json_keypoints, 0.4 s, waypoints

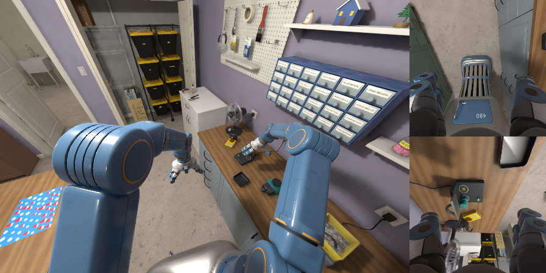R 569 -496 218, 36 6 -93, -15 99 1, 115, tips 0 -72 116, 15 70 117, -15 70 117. L 446 -39 294, 0 0 -100, 0 -100 0, 115, tips 0 72 116, 15 -71 117, -15 -71 117. Camera 62 -23 862, 72 -20 -66, -27 -96 0
{"right": {"points": [525.2, -503.9, 329.9, 578.9, -562.7, 217.8, 558.9, -429.6, 219.1], "thumb": [0.0, -71.6, 115.8], "index": [15.3, 70.5, 117.4], "middle": [-15.3, 70.5, 117.4]}, "left": {"points": [446.3, -39.3, 414.0, 446.3, -106.6, 294.1, 446.4, 28.0, 294.0], "thumb": [0.0, 72.0, 115.6], "index": [15.2, -70.7, 117.3], "middle": [-15.2, -70.7, 117.3]}}

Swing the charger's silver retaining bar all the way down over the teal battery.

{"right": {"points": [555.6, -527.9, 281.9, 622.6, -584.3, 175.8, 598.3, -452.0, 175.4]}, "left": {"points": [445.9, -39.2, 414.6, 445.9, -106.5, 294.6, 445.9, 28.1, 294.6]}}
